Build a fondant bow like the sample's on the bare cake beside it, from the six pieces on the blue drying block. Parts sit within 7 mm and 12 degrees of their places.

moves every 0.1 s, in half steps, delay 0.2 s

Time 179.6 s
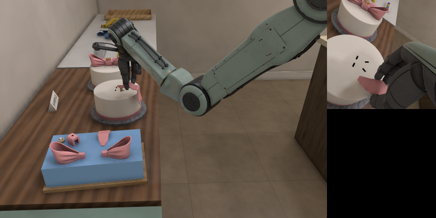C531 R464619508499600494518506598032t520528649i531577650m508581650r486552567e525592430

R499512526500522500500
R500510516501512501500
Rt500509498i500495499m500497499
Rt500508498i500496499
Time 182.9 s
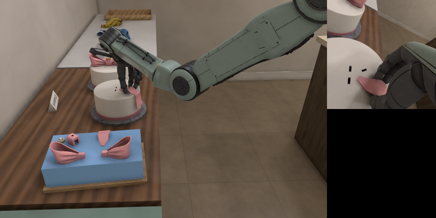C531 R463629517499600496545504589036t519526649i531580650m508583650r486552567e519584436

R500472494500496500500t500499500r500499506
R498474487500490500500t500501500m500501500r500499506
R496480475500480500500r501498505
R492486464500470500500r501498505
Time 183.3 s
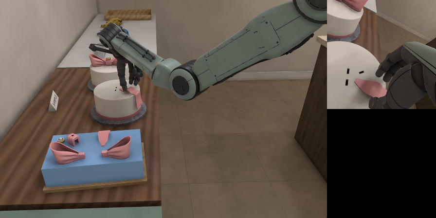C531 R463624517499600496543504590046t519522649i531588650m508588650r486551573e519584436

R490492457499464499500
R490494454499462499500
R492496455499462501500
R492498455499462501500
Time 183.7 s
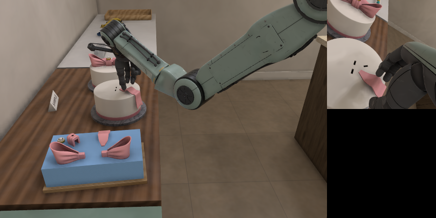C531 R461620510500600496523504597046t519523649i531588650m508588650r487548579e522589431

R492498455500462500500
R489498455500464500500
R489500455497464500500
R492500455497462500500
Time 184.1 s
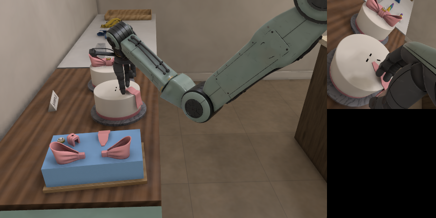C531 R459620499501600496494504600046t519523649i531588650m508588650r487548580e528596425

R492500455499462501500
R492502455500462500500
R490502454500462500500
R490502454497464500500
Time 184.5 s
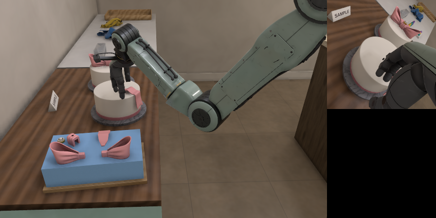C531 R457620489502600496465505594046t519523649i531588650m508588650r487548580e532601420

R490502457497464500500
R490504457499462501500
R492502455499462501500
R492502455499462499500
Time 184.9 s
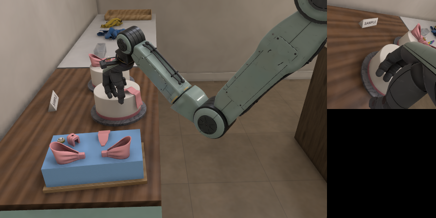C531 R455620479504600497440505579046t519523649i531588650m508588650r487548580e536604417

R490504454499462499500
R490504454499464501500
R492506455499464501500
R492506455499462499500
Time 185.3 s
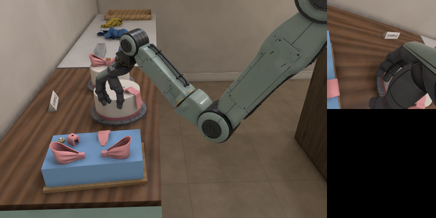C531 R453621469505600498419505558046t519523649i531588650m508588650r487548580e538605415

R490506454499462499500
R489508455497462500500
R492508455497462500500
R492508455500464500500
